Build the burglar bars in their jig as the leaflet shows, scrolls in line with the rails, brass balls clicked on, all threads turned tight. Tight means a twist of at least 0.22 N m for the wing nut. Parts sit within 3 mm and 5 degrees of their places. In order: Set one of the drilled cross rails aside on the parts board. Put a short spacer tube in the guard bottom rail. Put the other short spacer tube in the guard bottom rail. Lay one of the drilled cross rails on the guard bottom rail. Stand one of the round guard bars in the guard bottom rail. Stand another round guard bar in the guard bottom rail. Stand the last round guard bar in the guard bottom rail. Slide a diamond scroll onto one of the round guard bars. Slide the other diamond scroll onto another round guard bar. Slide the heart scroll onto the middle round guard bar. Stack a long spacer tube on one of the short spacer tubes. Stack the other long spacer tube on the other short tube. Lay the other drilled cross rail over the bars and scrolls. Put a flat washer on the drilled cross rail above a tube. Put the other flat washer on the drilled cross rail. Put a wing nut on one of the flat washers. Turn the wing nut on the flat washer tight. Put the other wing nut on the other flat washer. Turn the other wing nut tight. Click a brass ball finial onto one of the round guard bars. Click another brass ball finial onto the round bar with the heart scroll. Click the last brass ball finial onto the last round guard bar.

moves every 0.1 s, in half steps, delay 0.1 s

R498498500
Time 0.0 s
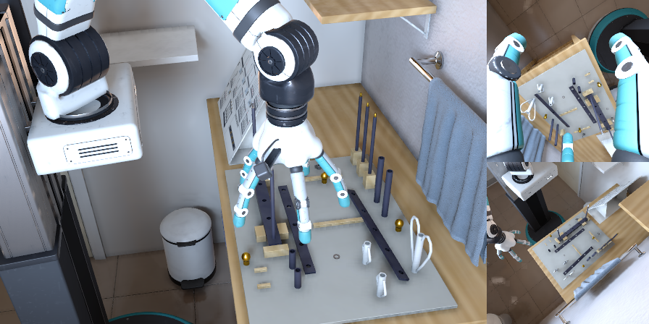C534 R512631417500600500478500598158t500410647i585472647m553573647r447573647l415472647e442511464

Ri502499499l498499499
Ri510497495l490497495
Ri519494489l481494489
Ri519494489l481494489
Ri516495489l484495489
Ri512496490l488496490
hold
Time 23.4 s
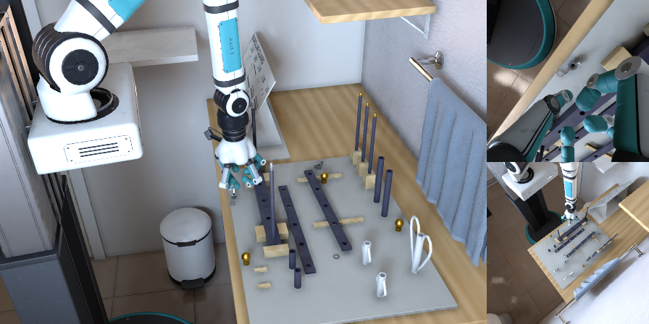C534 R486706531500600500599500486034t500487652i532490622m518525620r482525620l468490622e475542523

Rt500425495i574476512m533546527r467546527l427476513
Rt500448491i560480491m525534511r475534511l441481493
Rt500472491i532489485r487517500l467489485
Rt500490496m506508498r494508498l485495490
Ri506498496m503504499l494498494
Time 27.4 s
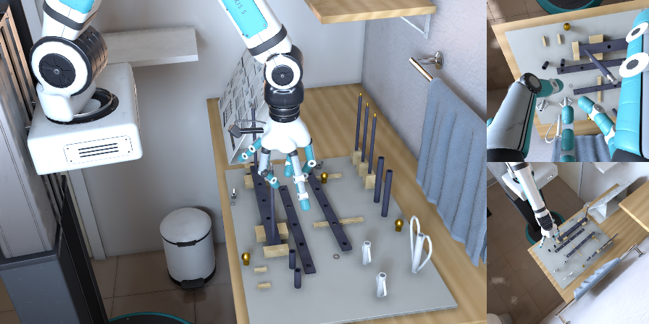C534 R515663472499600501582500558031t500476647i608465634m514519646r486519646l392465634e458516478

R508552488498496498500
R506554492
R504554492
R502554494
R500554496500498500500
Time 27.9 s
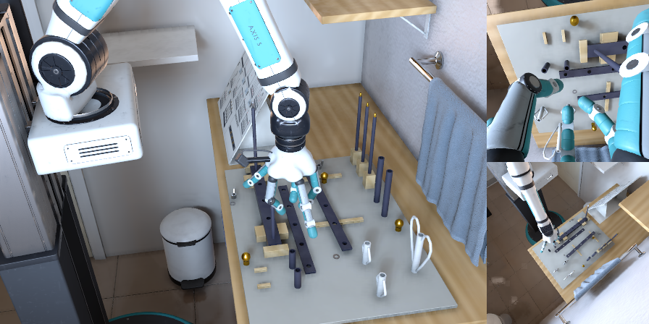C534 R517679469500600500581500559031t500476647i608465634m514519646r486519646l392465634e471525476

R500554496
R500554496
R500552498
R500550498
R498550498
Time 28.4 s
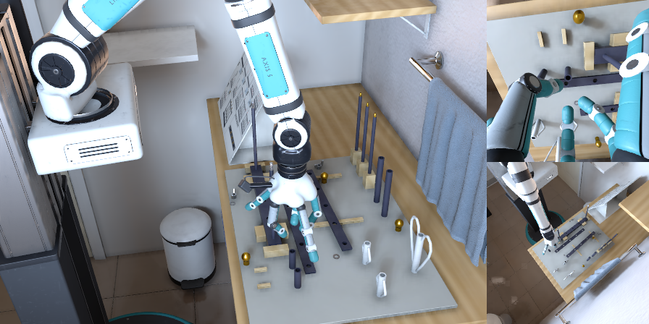C534 R517694469499600500580500560031t500476647i608465634m514519646r486519646l392465634e481536474

R498546500
R500538500
R498522500
hold
hold
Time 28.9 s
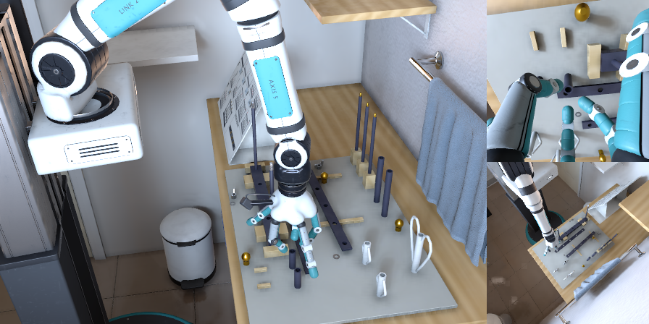C534 R517703469500600500580500560031t500476647i608465634m514519646r486519646l392465634e486543473

hold
hold
R500516498t500504500i505498495m499498500r502498500l495498495
R498532498t500507500m496495500r504495500
R498534500t500505500m494492500r506492500
R500526500t500505500m497496500r503496500l496499496
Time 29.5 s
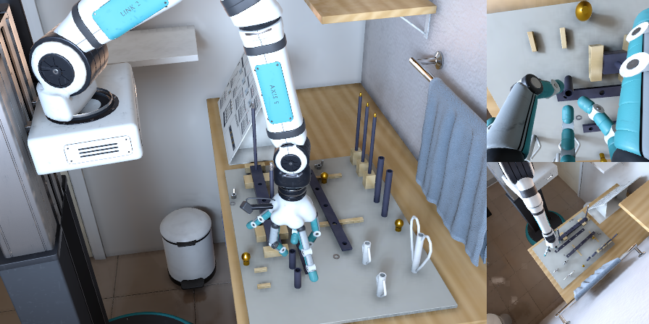C534 R517707469499600500580500560024t500481647i609464633m512517647r488517647l391464633e489548473

R498514500t500505500i504499496m497496500r503496500
Rt500505498m498497498r502497498l497499497
Rt500513493i501500499m493490494r507490494l499500499
Rt500501500i504499497m500499500r500499500l496499496
Rt500506497i502499498m497495497r503495497l498499498
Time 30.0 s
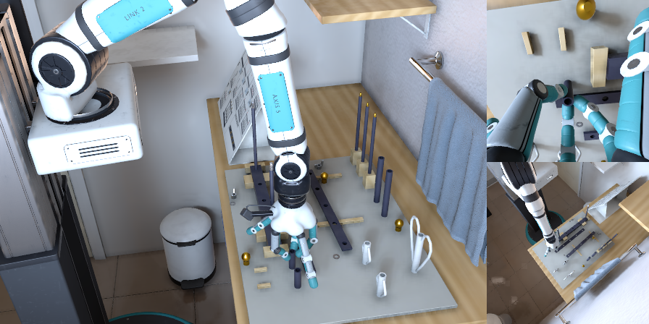C534 R517710469500600500580500560012t500487646i608465633m508511646r492511646l391465633e490549473

Rt500513493i500500499m493490494r507491494l500500499
Rt500519488i495502504m490486490r510487490l503501503
Rt500516490i494502505m491488492r509488492l505502504
R498494498t500514491i494502505m491489492r509490493l505502504
R498472498t500513492i494502505r508490493
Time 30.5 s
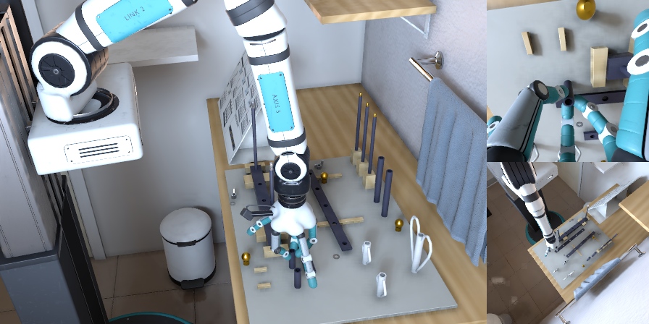C534 R517710469500600500580500560010t500488645i606466635m508511646r492511646l396466637e490549473

R498444500i494502504r508491493l505501503
R498418500t500512493i494502504m492490493l503501502
R498402500i494502504l503501502
R496396502i493502504r508492494l504501502
R494396504
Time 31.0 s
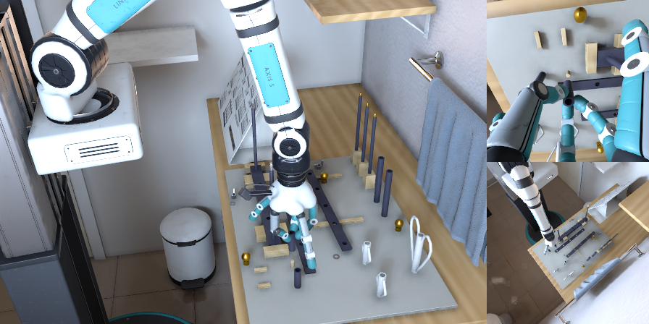C534 R517690469500600500580500560011t500488646i597468641m508511646r492511646l401468640e477531475

R492398506t500511493
R488398510i497501502l504501502
R483402520
R477406531i497501501l504502502
R471416547t500512493i499500500l503501502
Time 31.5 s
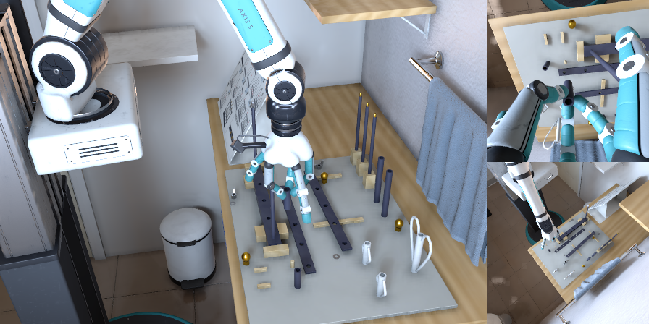C534 R514663473500600500580500560011t500487646i592470644m508511646r492511646l407469643e455514479

R471428557
R479446549i499501500l503501501
R489460534502500500500r509492494l501500500
R496478516
Rl501500500
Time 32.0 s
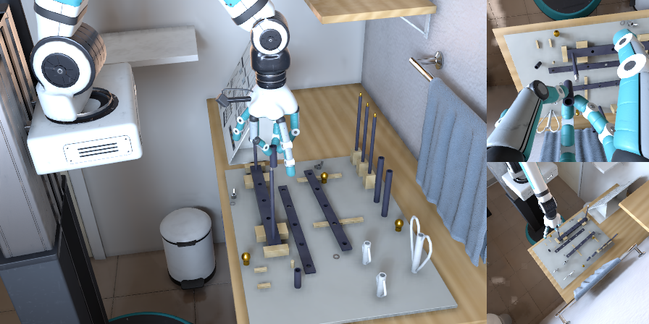C534 R509647485501600500580500560011t500487646i589471645m508511646r492511646l411471645e440508484

hold
hold
hold
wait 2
R494500506502500500500
R490500512t500511494r508492494l499500500
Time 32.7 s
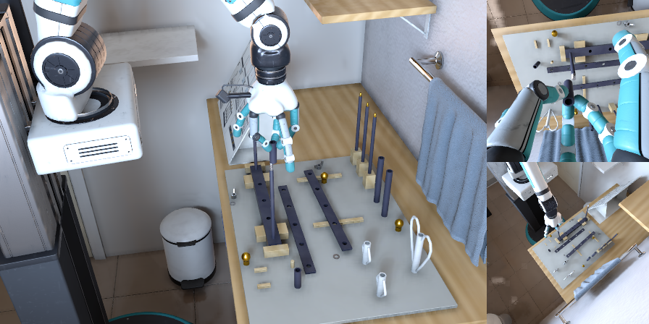C534 R509647485500600501580500560011t500487646i589471645m509511646r493511646l412471645e441508484

R490502510502500498500
R494506504
R498508500
R498510498
R498510498t500510494m492492493r507493494
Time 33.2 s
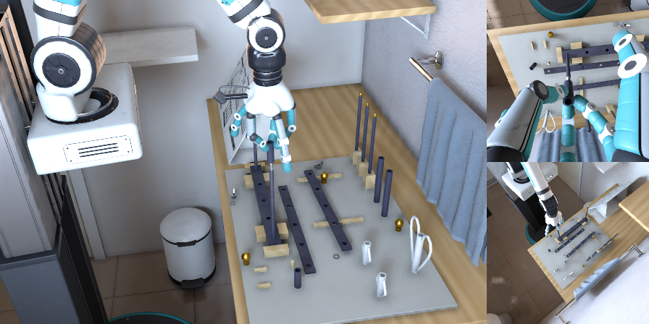C534 R508649487501600502580498560011t500487646i589471645m508511646r493511646l411471645e441508484

R498510498
R498506500m492492494r507493495
Rt500511494m492491494r507493495
Rt500512493m491490493r508492494
Rr509491493
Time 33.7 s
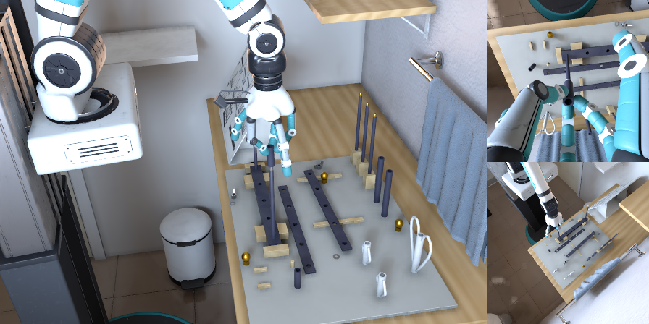C534 R507651488501600502580498560011t500487646i589471645m508512646r492511646l411471645e443509484

Rr508491493
hold
hold
R500526498502500502500t500511494r508492494
R500552498504500504500
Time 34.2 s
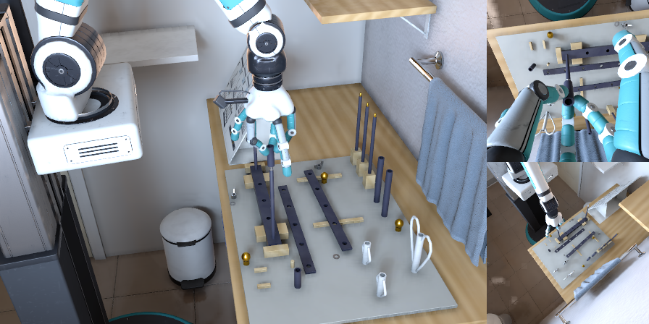C534 R507651488501600502580498560011t500487646i589471645m508512646r492511646l411471645e445510484

R500560496518500510500
R502556494536500515500
R502556490549500519500m492491494r508493495
R502556490557500521500t500510494
R502562492553500519500m492491493r507494495
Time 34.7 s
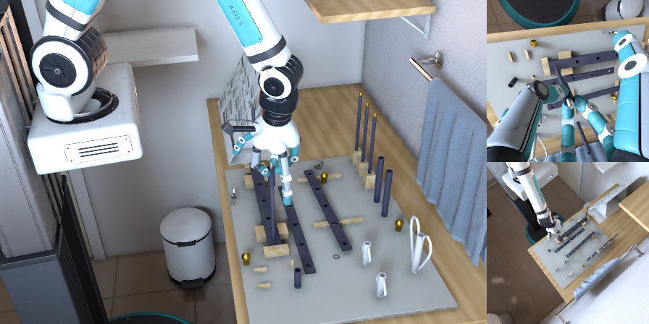C534 R508668487487594531581492558011t500488646i589471645m508512647r492511646l411471645e467523473

R500572496540500513500t500509495
R500580498524500507500t501508496
R500584498m494490493r505494496
R498580500t501509495m494489493
R498572500
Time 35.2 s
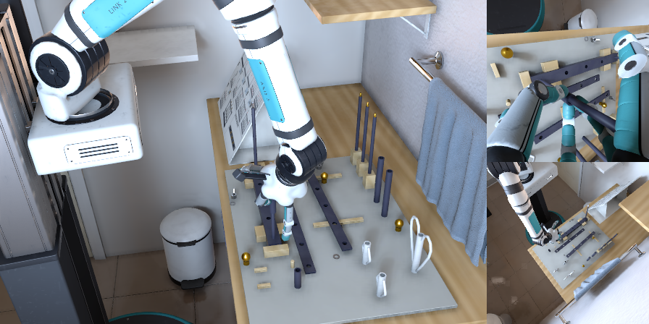C534 R508689487479581554582485555011t500487646i589471645m508513647r493511645l411471645e485545463

R498558500
R498546500500500500500
R498534500
R498524500
R498514500
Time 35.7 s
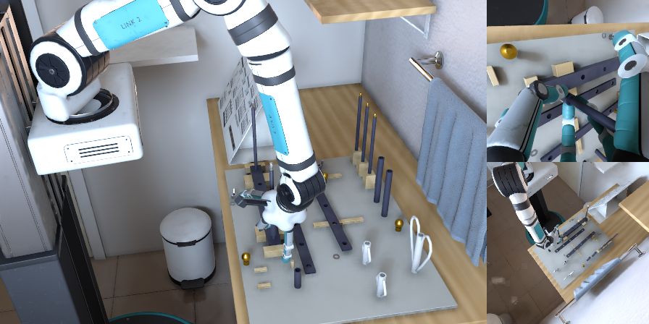C534 R508703487478582554582485555011t500487646i589471645m508513647r493511645l411471645e491555462

R498506500
hold
Rt501509495m495489493r504494497
hold
Rt500504498m497494497r502497499
R498500500t500501500m499500500r501500500
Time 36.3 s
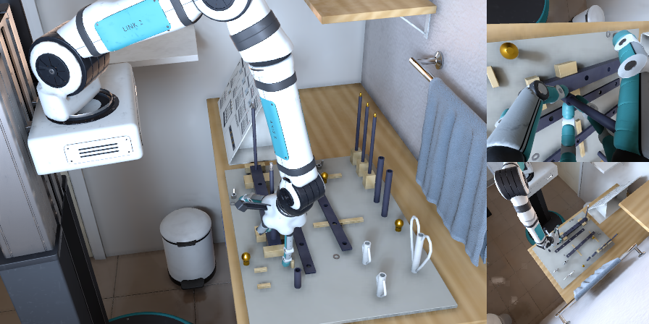C534 R508704487479582554582485555012t500487646i589471645m508513647r493511646l411471645e491556462

Rt500499500m500501500r500501500
R498498500
R502486496t500499499m500500499r499501499
R506468490t500499499m501501499
R512452482t500495499i502499499m503504499r497504499l498500499
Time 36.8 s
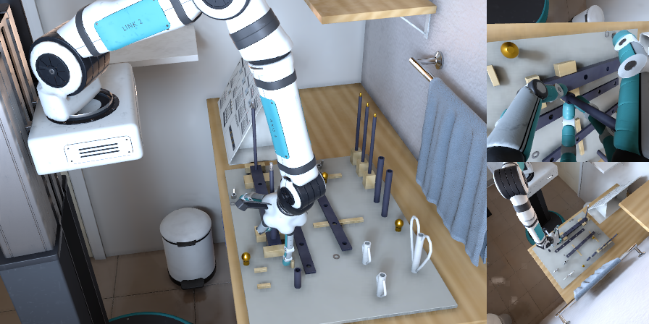C534 R509701486479582554582485555015t500485646i589471645m508514647r492513646l411471645e490554461

R513440478t500491501i511496494m505506500r494506501l488496493
R515444472494500498500t500492501i513495492l484495490
R515464464484500494500i516495490l484495490
R515492448472500489500i514495490m502501500l488496491
R516518430460498483500i511497492r499501500l491497493
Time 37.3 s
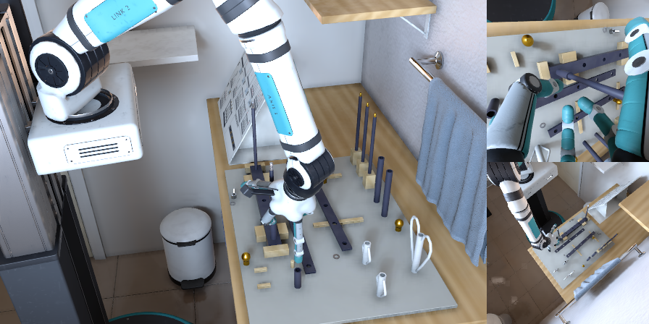C534 R513691476483588543581488557031t500476647i605466635m513520647r487519646l394466635e483543461

R518532420451498481500i507498494l494498495
R518540420447500481500
R516540432453500481500i502499498
R513534450466500485500l499500499
R507522470480500491500
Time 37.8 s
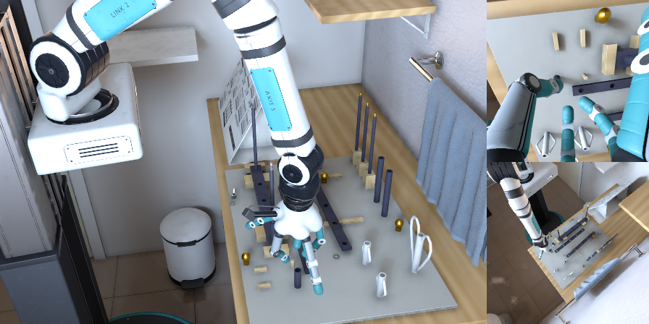C534 R519701455498600504580499560032t500476647i613463629m514520646r486519646l388464630e484544463

R504508488
hold
R498498500498500500500l498499498
hold
hold
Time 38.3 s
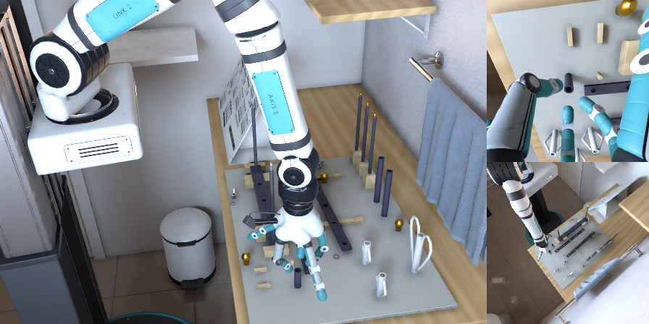C534 R519702454500600500580500560032t500476647i613463629m514520646r486519646l388464630e485544463

Rl499500499
R498500500
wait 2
R498516500t500502500m499499500r501499500
R498532500t500505500m497496500r503496500
R498534502t500509500m495493500r505493500
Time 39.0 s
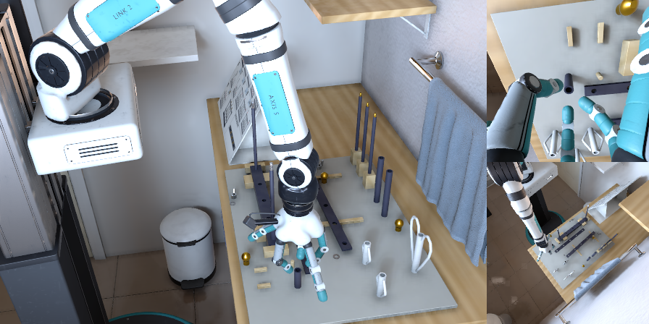C534 R519705454500600500580500560031t500477647i613463629m514519646r486519646l387464629e487547463

R498526500t500505500m496494500r503496500
R498514500t500505500r503496500
Rt500501500m500499500r500499500
Rt500509496i498501502m496494497r504494497l503500502
Rt500502500i501500500m499499500r501499500l501500500
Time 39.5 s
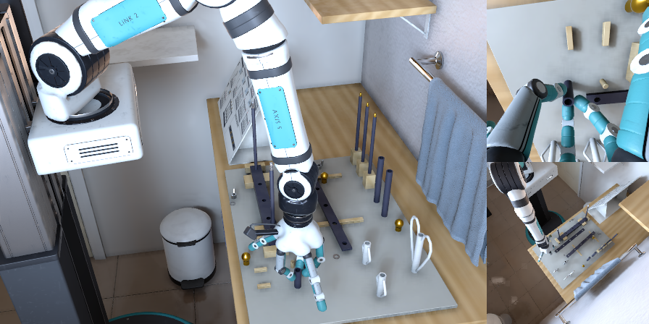C534 R519710454500600500580500560016t500484647i613463629m510513647r490513647l387464629e489551462

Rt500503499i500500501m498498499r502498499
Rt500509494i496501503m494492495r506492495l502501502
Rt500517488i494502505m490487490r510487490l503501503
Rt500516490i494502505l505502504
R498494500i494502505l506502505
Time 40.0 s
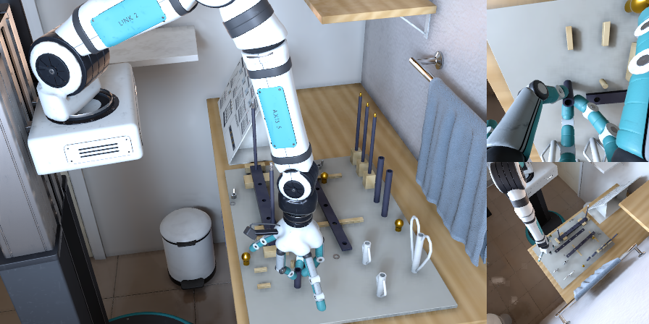C534 R519710454500600500580500560011t500488645i609465633m508512646r492511646l390464632e489551462

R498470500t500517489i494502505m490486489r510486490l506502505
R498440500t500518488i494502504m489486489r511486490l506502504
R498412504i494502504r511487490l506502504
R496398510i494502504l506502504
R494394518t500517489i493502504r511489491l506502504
